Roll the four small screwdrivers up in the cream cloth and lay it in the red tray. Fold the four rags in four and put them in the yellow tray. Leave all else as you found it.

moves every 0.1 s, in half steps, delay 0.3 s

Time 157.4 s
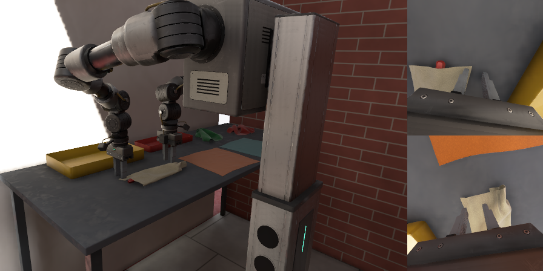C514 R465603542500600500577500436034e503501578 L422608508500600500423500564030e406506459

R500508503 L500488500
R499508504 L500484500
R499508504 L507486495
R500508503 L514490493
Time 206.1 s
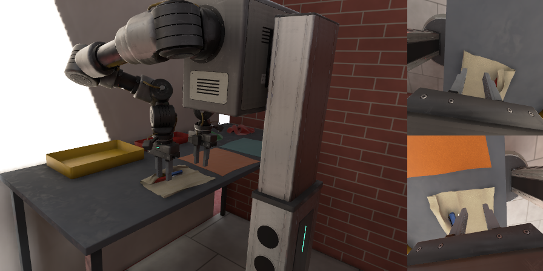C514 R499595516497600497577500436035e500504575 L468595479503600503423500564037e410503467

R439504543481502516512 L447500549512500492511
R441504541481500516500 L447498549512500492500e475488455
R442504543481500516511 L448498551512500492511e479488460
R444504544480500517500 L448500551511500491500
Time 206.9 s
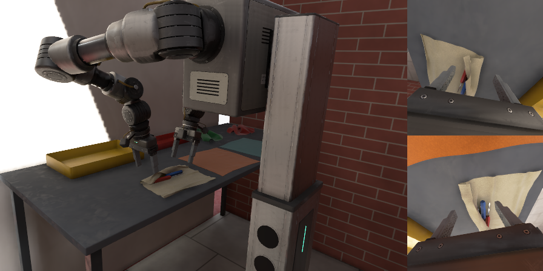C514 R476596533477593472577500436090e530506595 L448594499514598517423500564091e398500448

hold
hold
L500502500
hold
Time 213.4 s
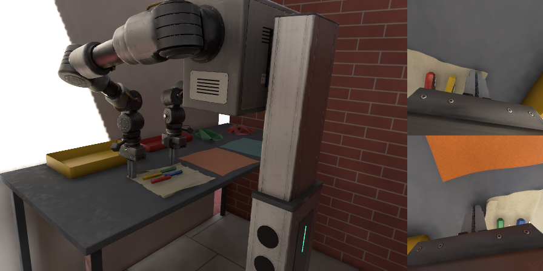C514 R469608549500600499577500436003e507504582 L433608507500600500423500564003e408504463

R487490512500500500507 L487488512500500500508
R490482505 L492482506
R496476499500500500505 L497476503499500502505
R498474496 L500474500
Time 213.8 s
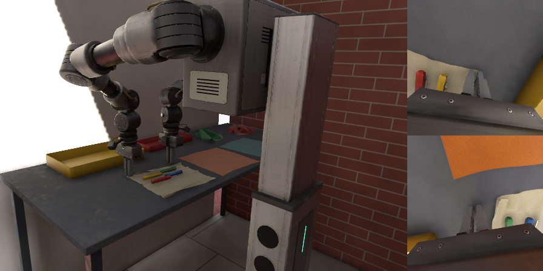C514 R465607553499600500577500436011e507503581 L430607510500600500424500565012e408503464

R501474496500500500507 L506474500500500500506
R502478491 L510478498
R505482485500500500504 L514482496500500500505
R508488478 L518488494e500486506
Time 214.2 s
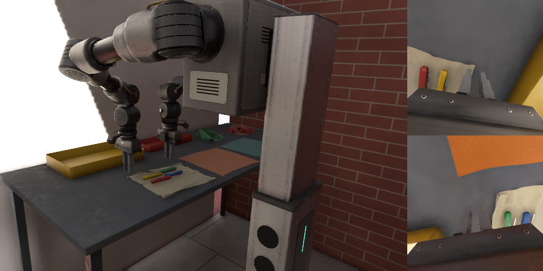C514 R464602553499600500577500436023e506500582 L429602511500600500424500564023e408500465

R511494475500500500505 L522494493500500500504e502488507
R511496475 L526496494
R510498477 L525498492
R509500481 L518500494
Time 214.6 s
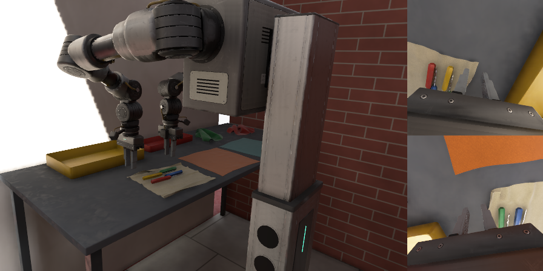C514 R465598549499600500577500436032e506498582 L432598510500600500423500564032e407497465

R506500487 L512502495
hold
hold
hold
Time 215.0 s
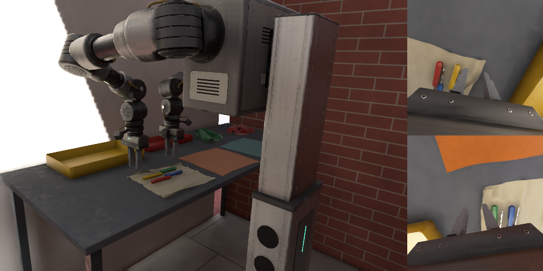C514 R467598545499600500577500436032e505498581 L436598509500600500423500564032e408497466

R506506500500500500507
R513508498500500500517
R521512494
R526512494501500498520e505502504
R529516494e506502505
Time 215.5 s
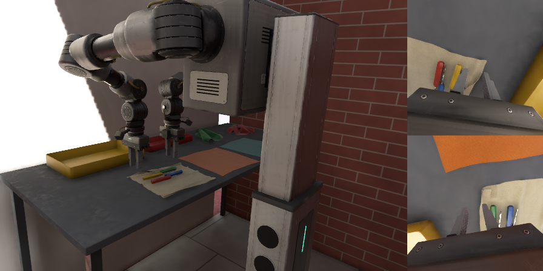C514 R468598545499600500577500436033e505498581 L437598508500600500423500564032e408497466

R526518494
R518524494500502500503
R511528496
R506532500
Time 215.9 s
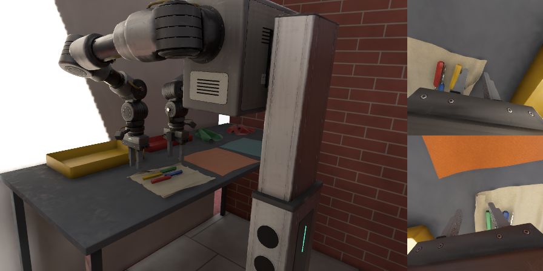C514 R473601543500600500577500436059e507500583 L437598508500600500423500564032e408497466

R503532500
R500526500
R498516499
hold
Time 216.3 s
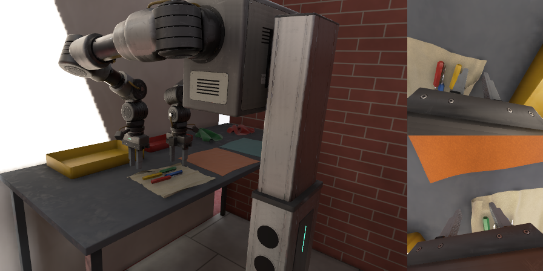C514 R475606543500600500576500436062e508503582 L437598508500600500423500564032e408497466

hold
hold
R497502503
R495502506
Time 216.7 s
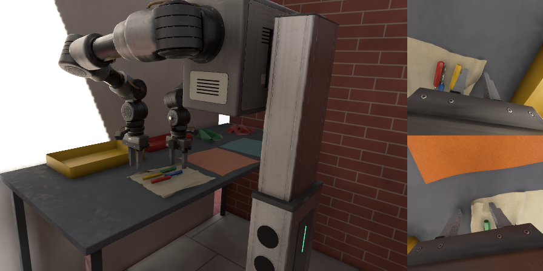C514 R475608543500600500577500436062e508506581 L437598508500600500423500564032e408497466

R491502508
R489502509
R488502511
R487500512500498500500
R487500512
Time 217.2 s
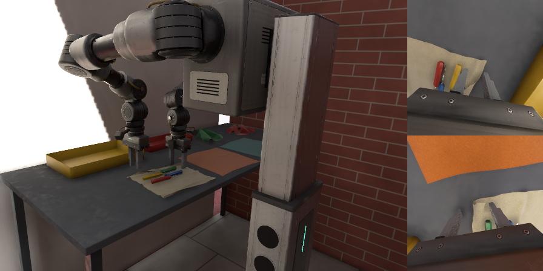C514 R474608544500600500577500436062e508505581 L437598508500600500423500564032e408497466

R488502511
R488502511
R488502511
R487502512
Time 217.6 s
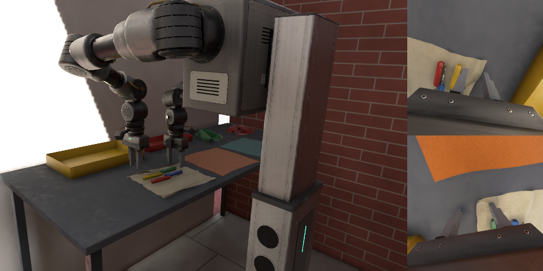C514 R471608547500600500577500436062e507505581 L437598508500600500423500564032e408497466

R488502511
R492502509
R496502505
hold
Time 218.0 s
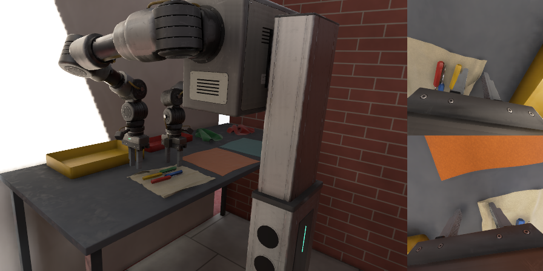C514 R469608548500600500577500436062e507505581 L437598508500600500423500564032e408497466

hold
hold
R495502503
R491502508
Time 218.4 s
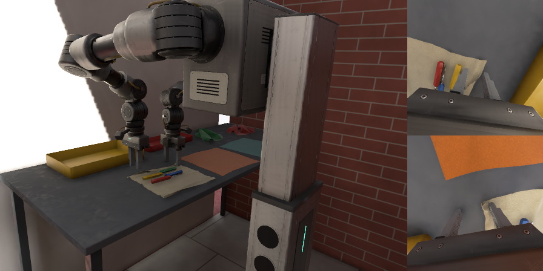C514 R468608550500600500577500436062e507504581 L437598508500600500423500564032e408497466

R485502514
R483502517
R479500519
R479500519
R479502519e490490494
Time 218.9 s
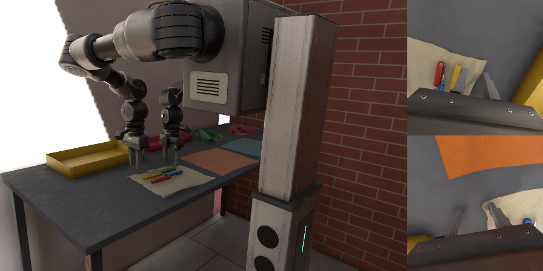C514 R466608551500600500577500436062e507504581 L437598508500600500423500564032e408497466

R480502517
R481496516
R484492513
R489484506
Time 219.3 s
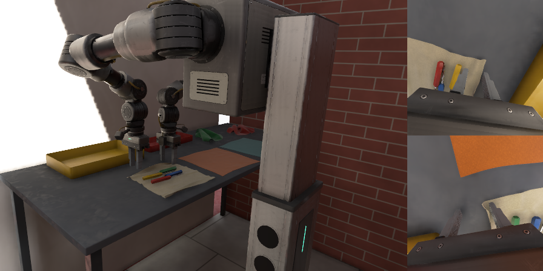C514 R462608555500600500577500436062e505504580 L437598508500600500423500564032e408497466

R496478499
R501474496
R504476493500500500494
R508482488
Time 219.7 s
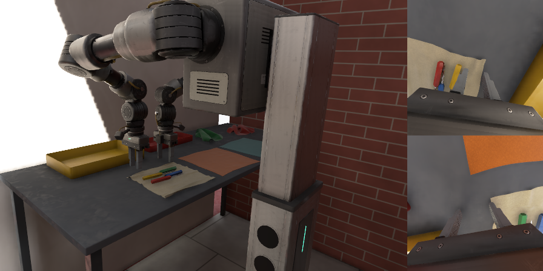C514 R459606558500600500577500436062e504502579 L437598508500600500423500564032e408497466

R513488485500500500489
R516492482
R517494480498500499495
R518496479
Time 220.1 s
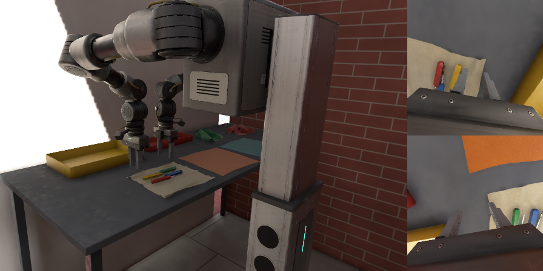C514 R459601556500600500577500436056e504499580 L437598508500600500423500564032e408497466

R520498480500500500494
R520500480
R520500480500500500495
R518500479
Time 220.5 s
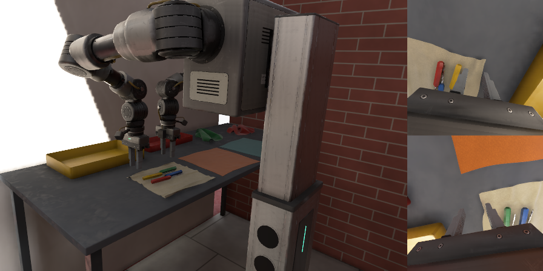C514 R463599552500600500577500436046e505498581 L437598508500600500423500564032e408497466

R518500479
R514502483
R509502492
R505502497
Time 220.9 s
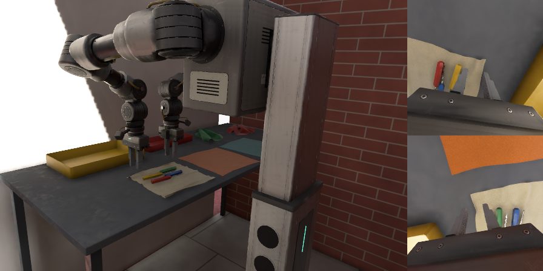C514 R466599548500600500577500436035e506498582 L437598508500600500423500564032e408497466

hold
hold
hold
R505502491500502500497
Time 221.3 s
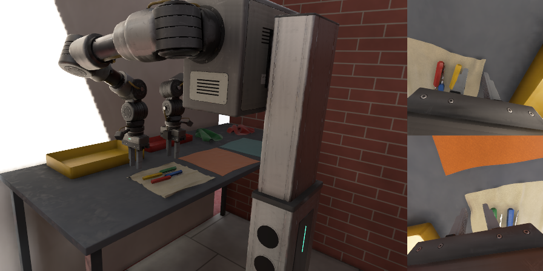C514 R468599546500600500577500436035e506499582 L437598508500600500423500564032e408497466

R510502482
R516502472e491498492
R520500464
R522500459
R524502457
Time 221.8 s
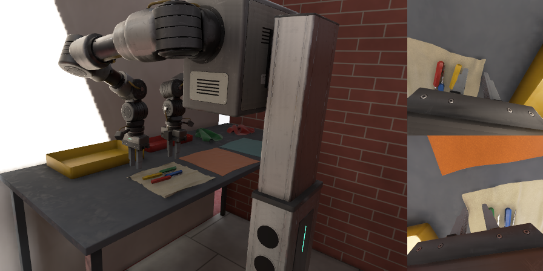C514 R470599543500600500577500436032e506499581 L437598508500600500423500564032e408497466

R522502459
R524502460500500500496
R524502460
R524506460
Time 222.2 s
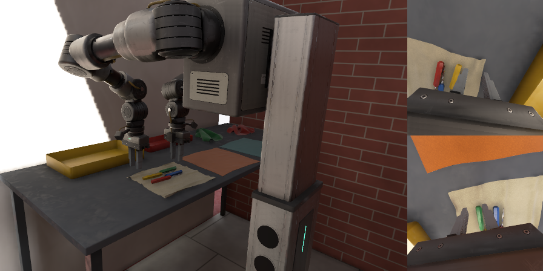C514 R474599536500600500577500436032e504500580 L437598508500600500423500564032e408497466

R521514463
R518526470
R510536482
R505542494
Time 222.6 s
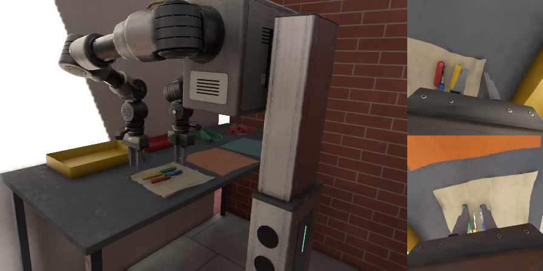C514 R479599528500600500577500436028e502502577 L437598508500600500423500564032e408497466

R500536500
R500524500e500510494
R500512500
hold
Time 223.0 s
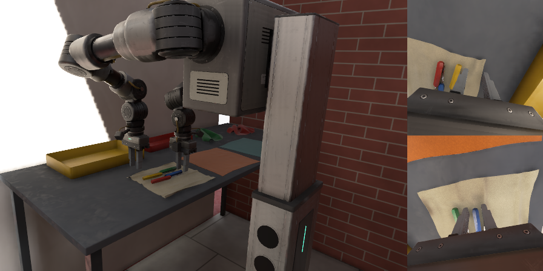C514 R481607524500600500576500436028e502509574 L437598508500600500423500564032e408497466

hold
hold
R500500500500500500497
hold
R500502500
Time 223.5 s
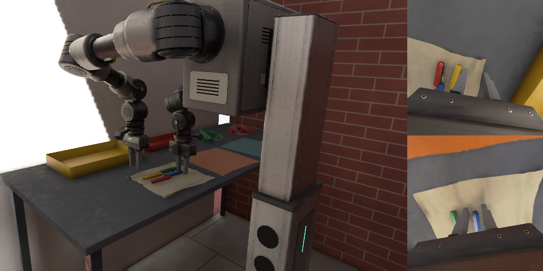C514 R481608524500600500577500436028e501510574 L437598508500600500423500564032e408497466

R500502500500500500497
hold
R500502500500500500497
hold
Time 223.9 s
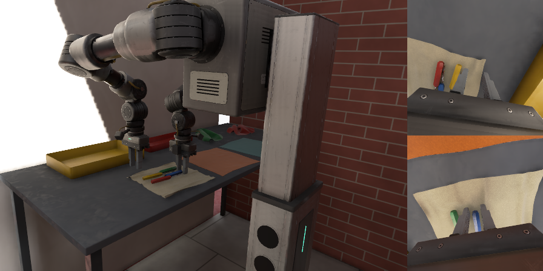C514 R481608524500600500577500436022e501509574 L437598508500600500423500564032e408497466

R500502500500500500497
hold
R500502500500500500497
hold
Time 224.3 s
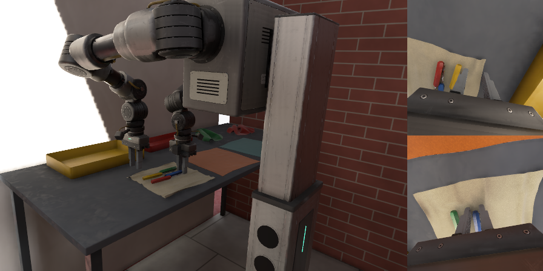C514 R481608525500600500577500436017e501510574 L437598508500600500423500564032e408497466

R500502500500500500497
hold
R500502500500500500497
hold
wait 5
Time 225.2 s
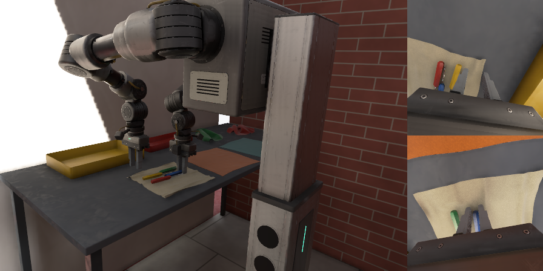C514 R481608525500600500577500436016e501510574 L437598508500600500423500564032e408497466

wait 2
R502502501
R503502505
R508500509
R510500513
R508500515
R505502515
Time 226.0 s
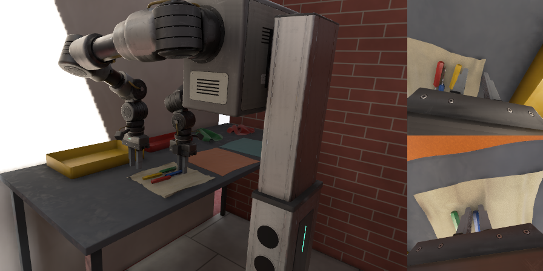C514 R481608525500600500577500436016e502509574 L437598508500600500423500564032e408497466

R503502515
R503502515
R502502513
R502502507
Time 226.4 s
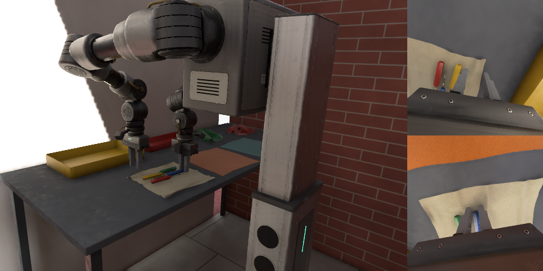C514 R483608528500600500577500436016e504509576 L437598508500600500423500564032e408497466

hold
hold
hold
R500502500500500500512
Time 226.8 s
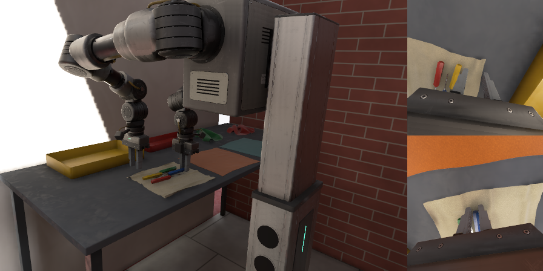C514 R483608530500600500577500436016e506509578 L437598508500600500423500564032e408497466

hold
hold
hold
hold
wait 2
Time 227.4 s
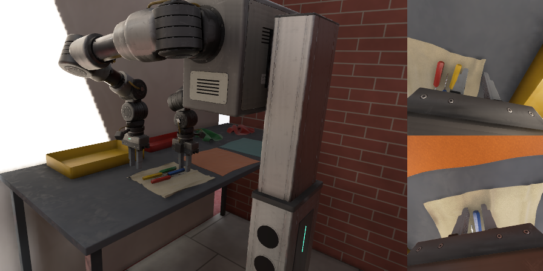C514 R483608530500600500577500436028e506509578 L437598508500600500423500564032e408497466

hold
hold
hold
hold
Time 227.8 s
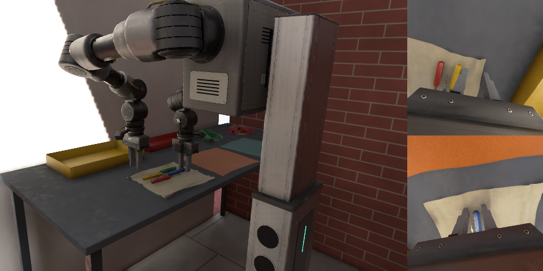C514 R483608530500600500577500436028e506509578 L437598508500600500423500564032e408497466

hold
R500492500
R500482500
R499468502 L500504500
R496464505 L499506502
R487466515 L499506502
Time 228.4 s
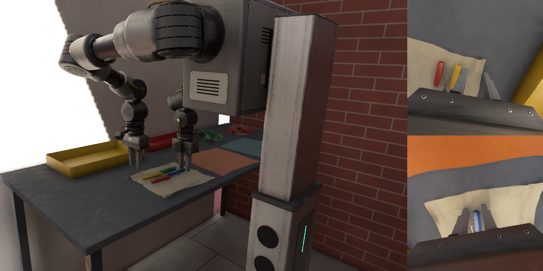C514 R483606530500600500577500436028e506508578 L437598508500600500423500564032e408497466

R476478524500500500503 L499506502
R470488532 L499506502
R468496534e500480506 L500506500
R468500534 L500506500
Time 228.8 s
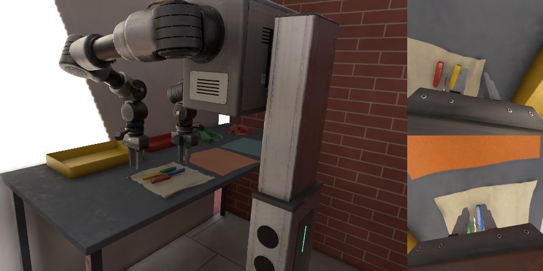C514 R481600532500600500577500436028e505503580 L436598509500600500423500564032e408497466

R467502535 L500506500
R467504535 L500508500
R468508534 L500510500
R475520526 L500518500
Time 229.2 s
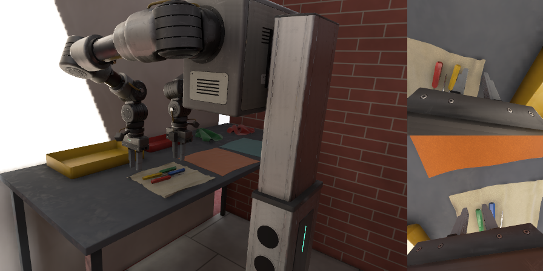C514 R475598539500600500577500436031e506499581 L436599509500600500423500564032e408498466

R483528520500500500503 L500522500
R491528511 L500522500
R497520503 L500514500
hold
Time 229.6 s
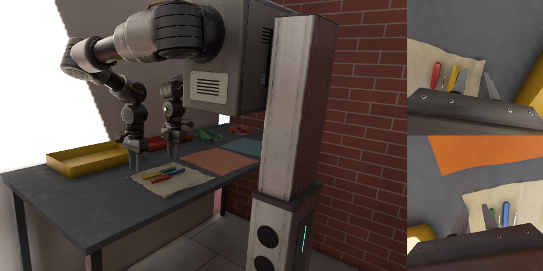C514 R469601546500600500577500436031e506500581 L436602509500600500423500564032e409500466

R501506498
L500502500
hold
hold
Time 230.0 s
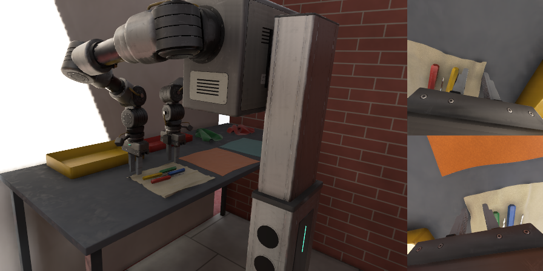C514 R468604546500600500577500436034e506502581 L436604509500600500423500564032e409501466

hold
R500500500
hold
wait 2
R497504495 L503502503501498498500
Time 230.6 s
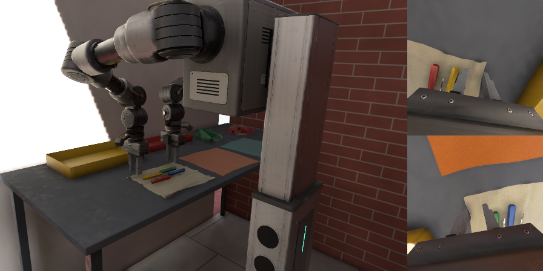C514 R468604546500600500577500436034e506502581 L436604509500600500423500564032e409501466

R492504491499500502497 L505504507
R487506484 L508506509503500497500
R486508483496498502500 L509510511504500495500
R487516484 L508516509
R492520491497500503500 L503520505
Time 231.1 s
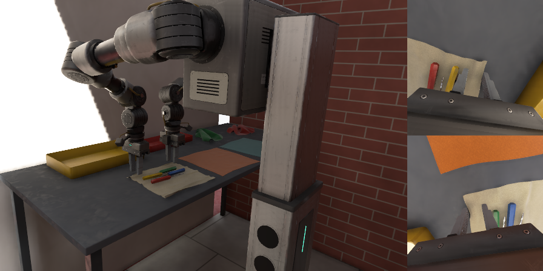C514 R467604545499600499577500436031e505503580 L437604510501600501423500564032e409502466

R497520495 L502518504
R500514500 L502512501
hold
L500504500
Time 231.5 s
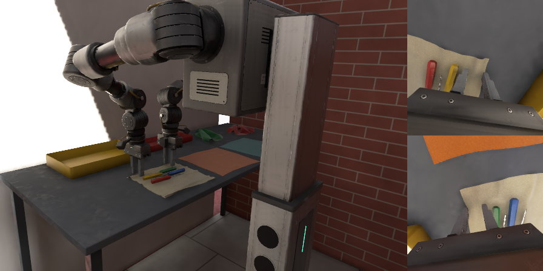C514 R465607542498600497577500436031e504505579 L438607511502600502423501564032e410504466

hold
hold
hold
hold
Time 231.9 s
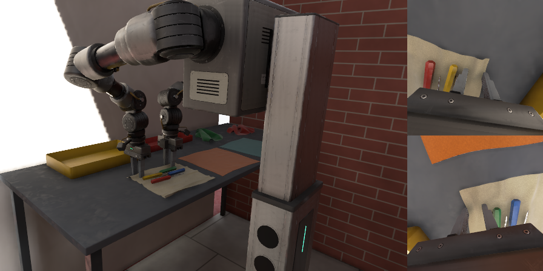C514 R465608542498600497577500436031e505506578 L438608512502600502423500564032e410505466

R501504498 L501504498
R501508498 L501506498
L500508500
R499508502500500500494 L499506502500500500492
R497508503 L496506502
R495506503500500500490 L495506503501500498490
